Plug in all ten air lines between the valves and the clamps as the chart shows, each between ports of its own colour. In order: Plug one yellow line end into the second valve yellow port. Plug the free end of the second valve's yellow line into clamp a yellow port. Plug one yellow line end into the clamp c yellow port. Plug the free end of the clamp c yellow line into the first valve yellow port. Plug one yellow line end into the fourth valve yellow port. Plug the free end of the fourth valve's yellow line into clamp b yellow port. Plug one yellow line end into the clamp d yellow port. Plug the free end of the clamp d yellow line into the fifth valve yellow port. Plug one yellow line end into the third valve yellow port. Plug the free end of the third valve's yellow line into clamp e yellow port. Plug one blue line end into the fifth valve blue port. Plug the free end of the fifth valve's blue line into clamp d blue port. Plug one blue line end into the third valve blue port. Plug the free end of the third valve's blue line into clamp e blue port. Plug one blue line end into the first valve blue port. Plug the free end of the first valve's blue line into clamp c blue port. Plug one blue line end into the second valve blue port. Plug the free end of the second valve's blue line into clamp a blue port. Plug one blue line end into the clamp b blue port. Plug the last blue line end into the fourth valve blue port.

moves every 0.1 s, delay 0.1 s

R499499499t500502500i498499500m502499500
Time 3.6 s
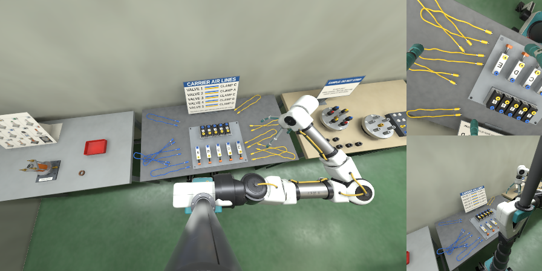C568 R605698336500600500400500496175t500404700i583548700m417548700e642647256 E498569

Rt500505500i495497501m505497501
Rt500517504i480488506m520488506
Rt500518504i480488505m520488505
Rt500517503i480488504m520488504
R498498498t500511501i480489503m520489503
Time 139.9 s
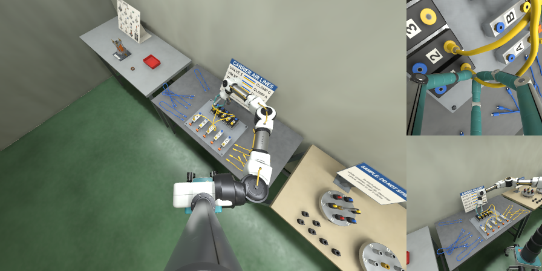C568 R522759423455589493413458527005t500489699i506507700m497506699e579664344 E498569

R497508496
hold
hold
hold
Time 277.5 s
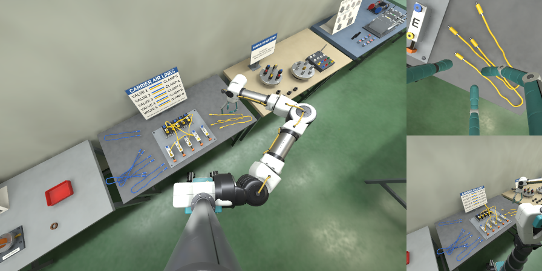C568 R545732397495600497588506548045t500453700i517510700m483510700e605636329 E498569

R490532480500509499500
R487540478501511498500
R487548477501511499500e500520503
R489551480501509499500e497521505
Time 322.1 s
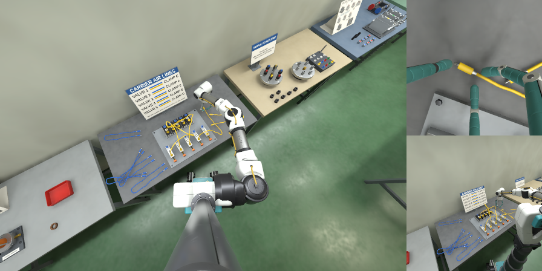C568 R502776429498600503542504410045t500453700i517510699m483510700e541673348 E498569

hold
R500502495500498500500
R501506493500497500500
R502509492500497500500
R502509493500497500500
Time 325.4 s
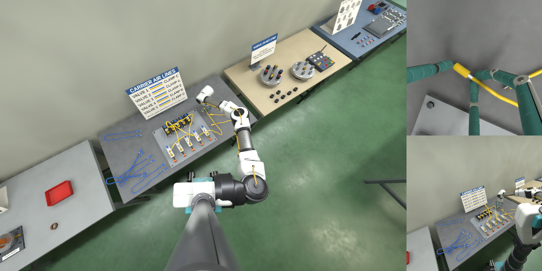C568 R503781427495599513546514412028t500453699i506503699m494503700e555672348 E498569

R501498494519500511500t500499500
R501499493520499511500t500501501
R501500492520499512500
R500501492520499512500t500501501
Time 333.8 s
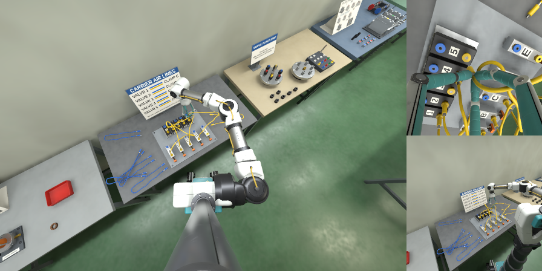C568 R468747393505597478545478414002t500489699i506503699m497504699e531656349 E498569

R495515499506498493500
R495515499506498493500
R497514499
R499512499503499497500
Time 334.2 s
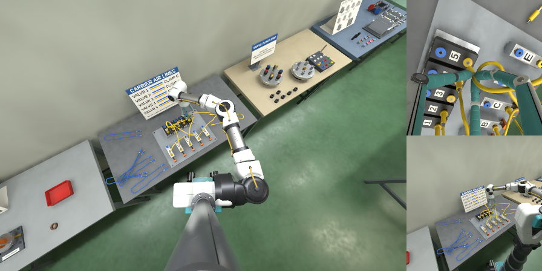C568 R468753394513598484545480413002t500489699i506503699m497504699e526658348 E498569

R500509499
R499508498
R499507499
R499507498
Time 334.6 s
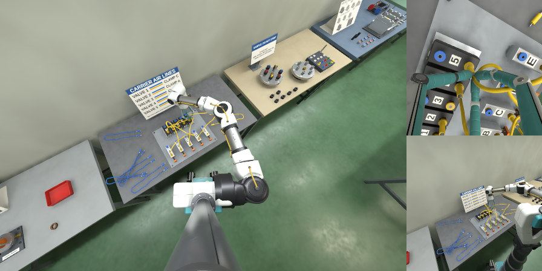C568 R468756394514598485545480413002t500489699i506504699m497504699e525659347 E498569

Rt500514495i481489492m517488492
Rt500516494i479488490m519487490
Rt500518493i477487489m521486489
hold
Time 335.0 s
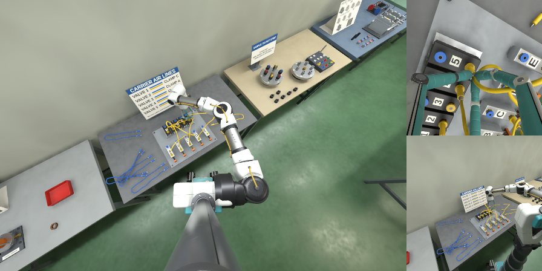C568 R468757395514598486545481413002t500490699i506504699m497504699e525660348 E498569

hold
R499505498
R500506497
R500507497
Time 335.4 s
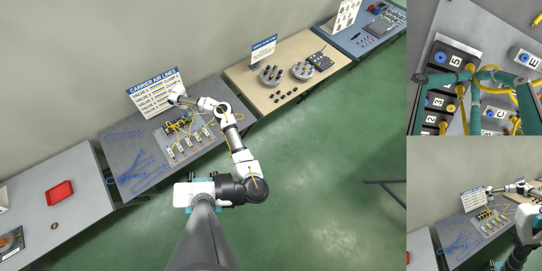C568 R468757395514598486546481413002t500490699i506504699m497504699e525660348 E498569

R500508496
hold
hold
hold
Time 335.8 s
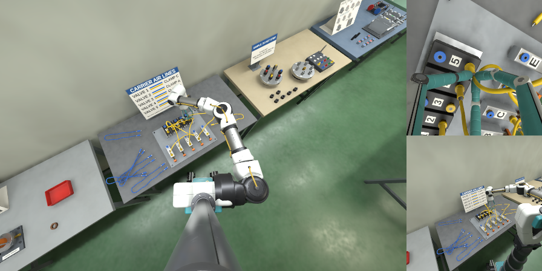C568 R468757395514598486546481413002t500490699i506504699m497504699e525660348 E498569

R500508498
R501509498
R501511498
hold
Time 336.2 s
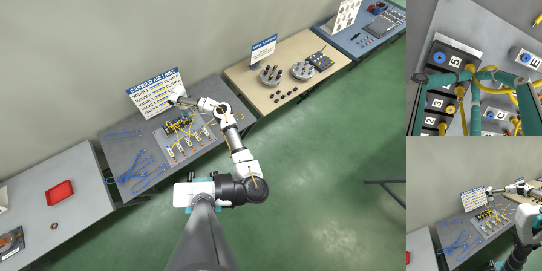C568 R468758395514598486546481413002t500490698i506504699m497505699e525661348 E498569

R501508497
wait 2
R500504498
R500500498
R499497499
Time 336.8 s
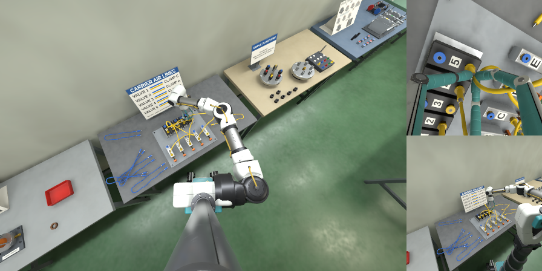C568 R468758395514598486546481413002t500490698i506504699m498505699e525661348 E498569

R499495499
R499494499
hold
hold
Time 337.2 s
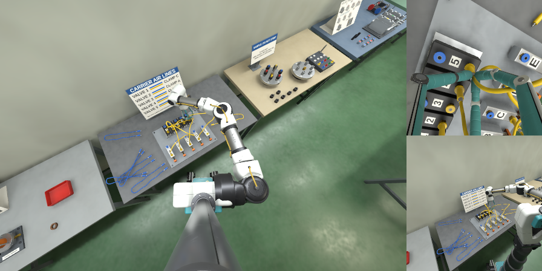C568 R468758394514598485546480413002t500490699i506504699m497504699e526661347 E498569

hold
Rt500494500i504502499m496502499
hold
Ri504503499m496503499
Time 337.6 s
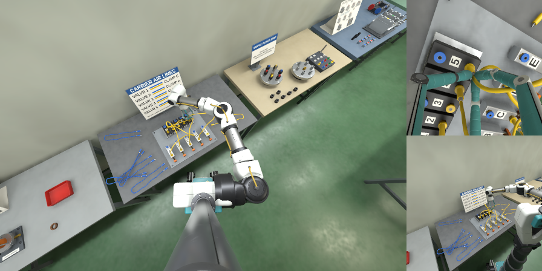C568 R468757394514598485545480413005t500487698i507504698m496505698e526660347 E498569

R499499498t500492501i506504501m494503500
Rt500491501i508505501m492503501
Rt500491501m491503501
Rt500491501
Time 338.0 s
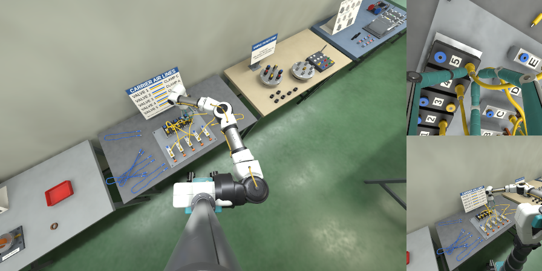C568 R468757394514598485545480413024t500477700i515509699m488508698e526660347 E498569

Rt500491501m496501501
Rt500492500
Rt500492500
Rt500493499
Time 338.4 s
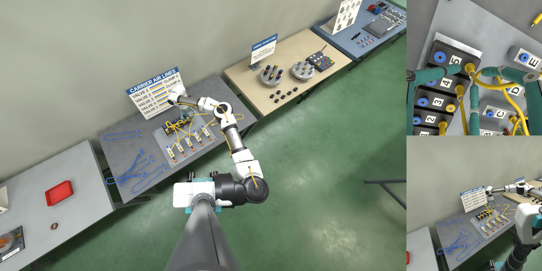C568 R468757394514598485546480413036t500466700i517510699m483510699e526660347 E498569

Rt500492499
Rt500492499
Rt500494500
hold
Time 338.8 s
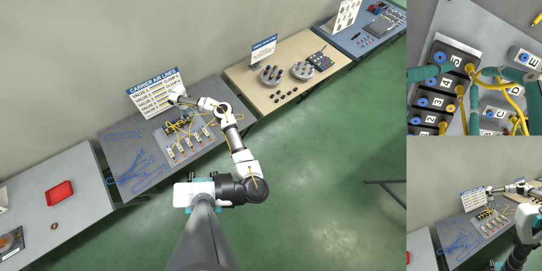C568 R468757394514598485546480413043t500455699i517510699m483510699e526660347 E498569

hold
R499499498
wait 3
R500489498e498492501
R500479498
R500467499
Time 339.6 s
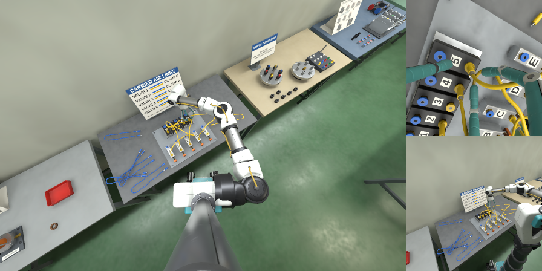C568 R468757394514598485546480413045t500453700i517510699m483509699e526660347 E498569

R500462499
R499457499
R499452498e502475501
R499447498e501472500
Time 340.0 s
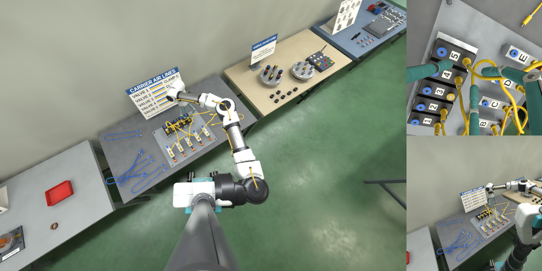C568 R468743394514598486546481413045t500453700i517510699m483510699e529650348 E498569

R499444499e500470498
R499444498e498472498
R499446499e497474497
R499454498e497479497
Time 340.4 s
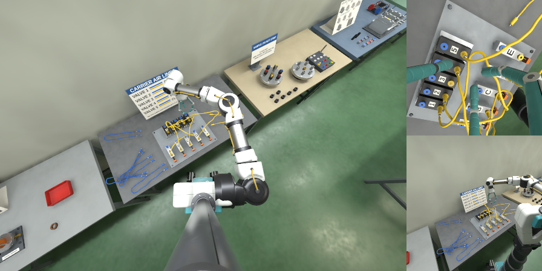C568 R468726394514598486546481413045t500453700i517510699m483510699e530642348 E498569

R499464498e496485497
R499479498e496492498
R499489499
hold
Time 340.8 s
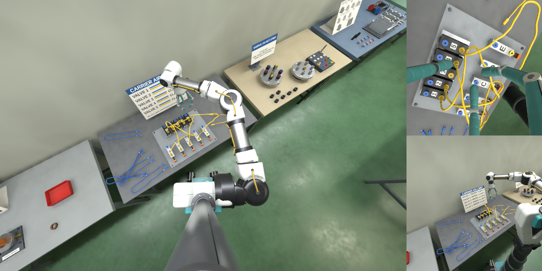C568 R468713394514598486546481413045t500453700i517510699m483510699e530635347 E498569

hold
hold
B500499501
B501495506
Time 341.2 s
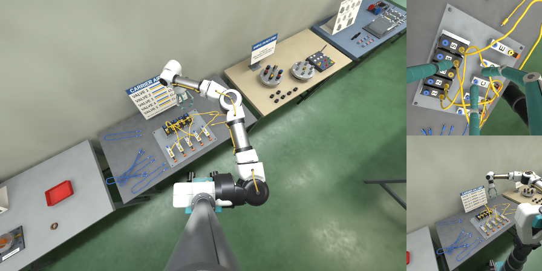C568 R468712394514598485546480413045t500453700i517510699m483510699e529634347 E498569

B504488516
B507479527
B509471539
B512463550
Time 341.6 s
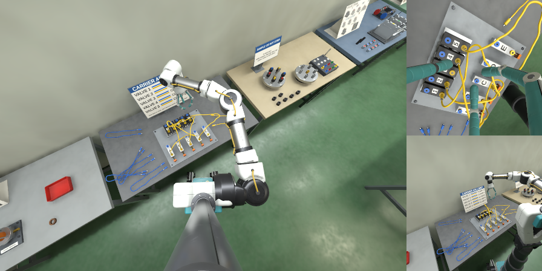C568 R469713394515598485545480413045t500453700i517510699m483510699e533635348 E498569

B515457559
B517452566
B519448572
B521445577
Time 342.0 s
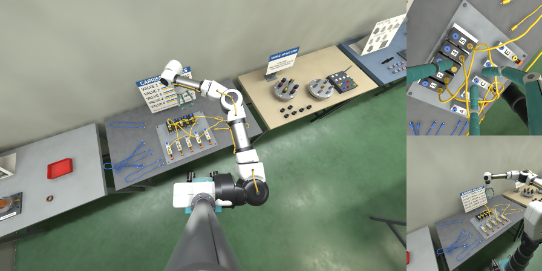C568 R469712395514598485545480413045t500453700i517510699m483510699e532634349 E498569

B522443580
R500500499 B522442581
B521443580
B520445577
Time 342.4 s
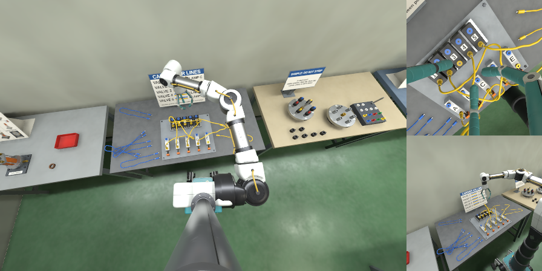C568 R468712394514598485546480413045t500453700i517510699m483510699e530635347 E498569

B519448573
B518452566
B515458558
B512464550
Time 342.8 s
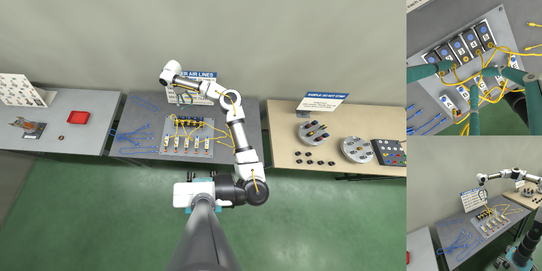C568 R467713394514598485546480413045t500453700i517510699m483510699e528635348 E498569

B510471540
B507479528
B504488516
hold
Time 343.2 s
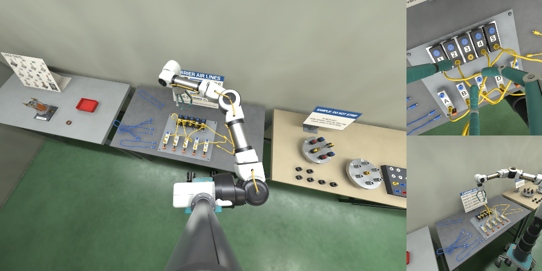C568 R466713394514598485545480413045t500453700i517510699m483510699e526635346 E498569

hold
hold
hold
hold
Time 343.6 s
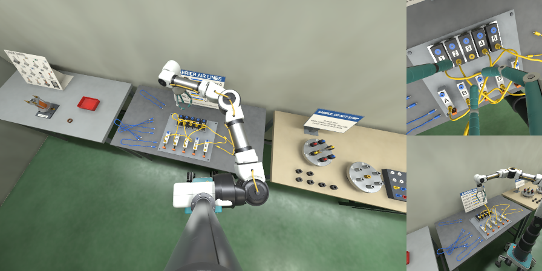C568 R466713394515598486545480413045t500453700i517510699m483510699e527635347 E498569

hold
hold
hold
hold
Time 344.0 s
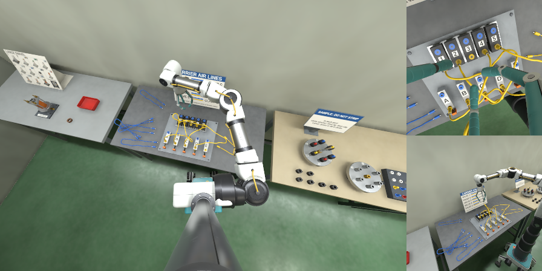C568 R468713394514598485546480413045t500453700i517510699m483510699e530635347 E498569

hold
R506500496
R514502494501499501500
R527504491
R538505487502498502500e552494504
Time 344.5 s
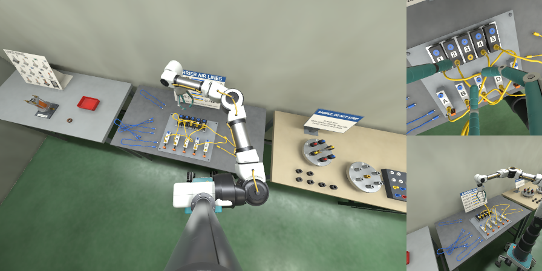C568 R470713393514598486546481413045t500453700i517510699m483510699e533634347 E498569

R550507484503498502500e566494501
R558509481503497503500e575493496
R564510479503497503500e577497492
R565510479503496503500e576499487
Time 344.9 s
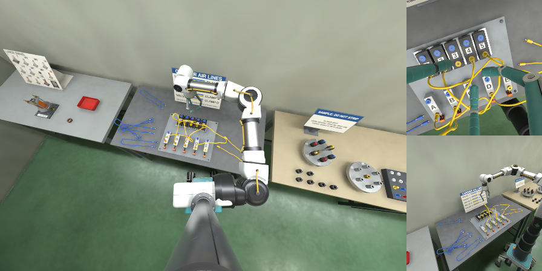C568 R488716389511599490549486414045t500453700i517510699m483510699e561631347 E498569

R565510479503496503500e574501482
R564511479502497503500e571504478
R564511478502497503500e570507473
R564511479502497503500e568509469
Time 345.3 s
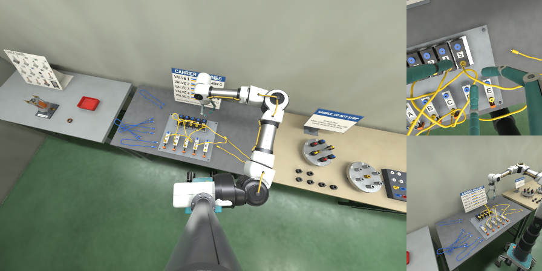C568 R510720382508600494553491416045t500453700i517510699m483510699e586632340 E498569

R564511479503496503500e566510464
R564510479503496503500e563511460
R564511479503496503500e561513455
R564510479502497503500e558514451
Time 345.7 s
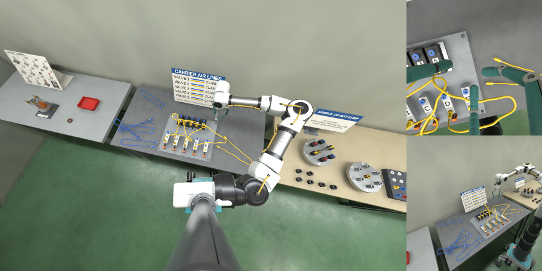C568 R529724377504600498557496418045t500453700i517510699m483510699e603634330 E498569

R563513480502497503500e554517448
R560516481502497503500e548520448
R551525483502497502500e538521455
R540534486502498502500e528521463
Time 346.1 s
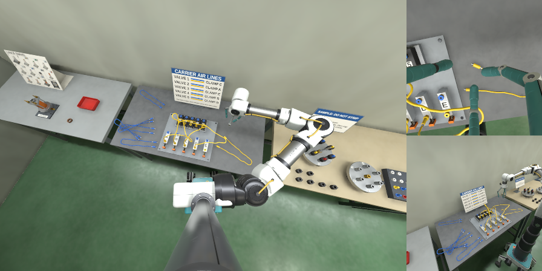C568 R553729370499600501560501420045t500453700i517510699m483510699e625641310 E498569

R526541490e517519477
R514544495
R505544498
R500545499
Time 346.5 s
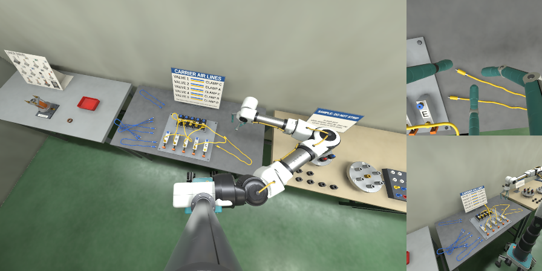C568 R562741367498600502561503421045t500453700i517510699m483510699e628646305 E498569

R499545498
R499545498
R498544497
R495542495e495515507
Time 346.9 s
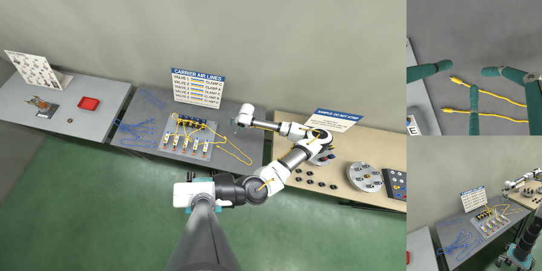C568 R562760367498600502561503421045t500453700i517510699m483510699e626654308 E498569

R491536489
R486528483
R481520477
R479513474
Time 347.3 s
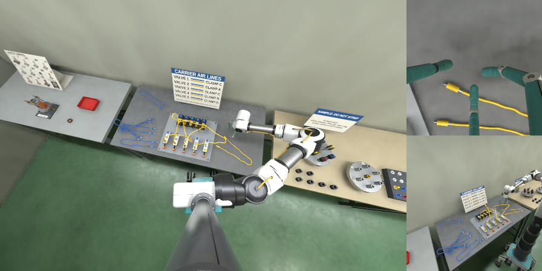C568 R560772363498600502561503421045t500453700i517510699m483510699e624658310 E498569

R479510474
R481508476
R487505484
R492501491
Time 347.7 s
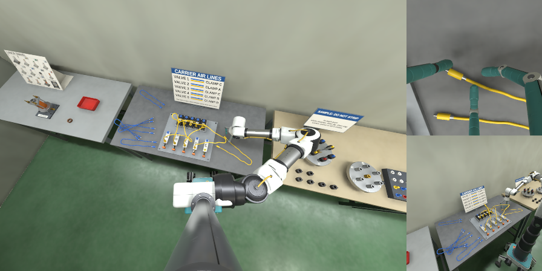C568 R553776355498600503561503421045t500453700i517510699m483510699e624661311 E498569

R497499497
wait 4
R499499500
hold
hold
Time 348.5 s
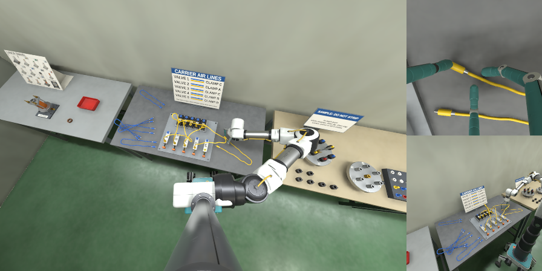C568 R552776354498600503561503421045t500453700i517510699m483510699e623661311 E498569

hold
R497502499500498500500
R495506499500496500500
R494508499500495500500
R494508499500495500500
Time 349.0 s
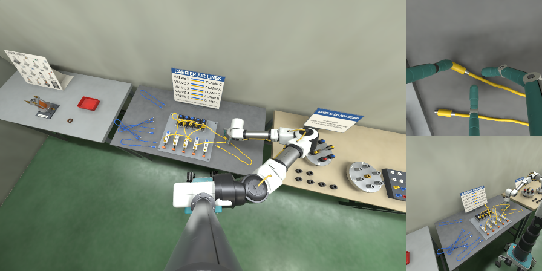C568 R551778354498600502563503423045t500453700i517510699m483510699e622662313 E498569

R495507500
R496506500
R497503500501499500500
R499501499
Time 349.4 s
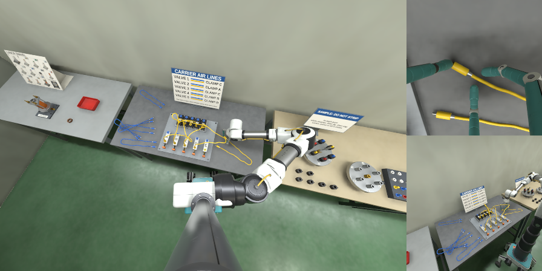C568 R550780355498600502566503425045t500453700i517510699m483510699e621663314 E498569

hold
hold
R499500499
Ri495497501m505497501
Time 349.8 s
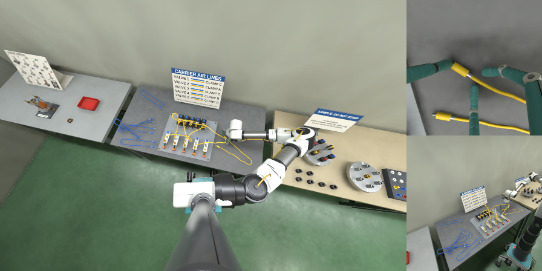C568 R550781355497600503567504425045t500453700i517510699m483510699e622664314 E498569

hold
Ri495497501m506497500
Ri494496500m507496499
Ri493496499m506496499
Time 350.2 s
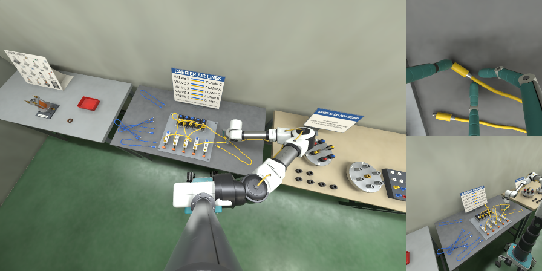C568 R550781355497600503567504425036t500453700i512507700m489506700e622664314 E498569

hold
Rm502499500
hold
hold
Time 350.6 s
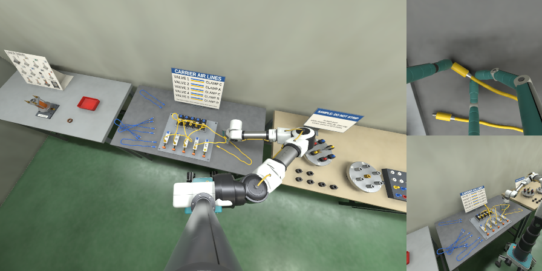C568 R550781355497600503567504425029t500453699i507504700m493504700e622664314 E498569

Rt500501500
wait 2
R499500499499500499500t500502500
R499500499498500499500
R499500499498500498500
R499500500498500498500
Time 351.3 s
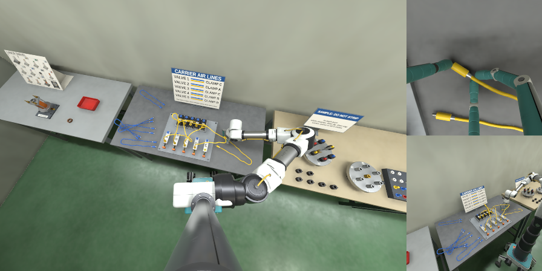C568 R550781355498600502567503425029t500453699i507504700m493504700e621664315 E498569

R499500499
Rt500502501
hold
Rt500501501
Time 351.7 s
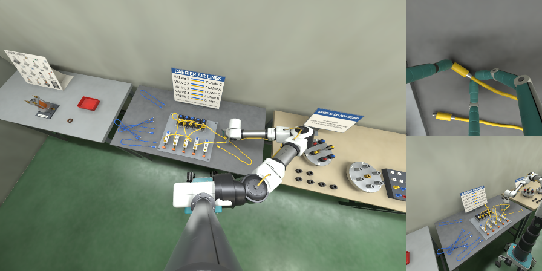C568 R550781355499600501567502425029t500453700i507504700m493504700e621663315 E498569

Rt500501500
Rt500501499
Re501506497
Rt500501498e504513492
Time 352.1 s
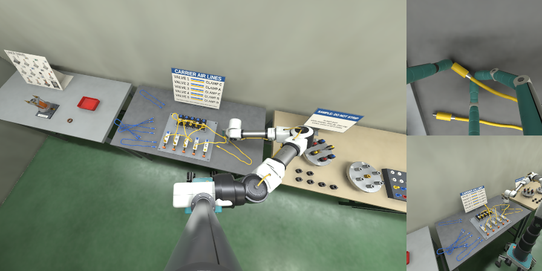C568 R550781355499600501567501425028t500453700i506504699m494503700e621664315 E498569

Re506521487
Rt500501500e507525484
Rt500501502e506527483
Rt500502502e505527483
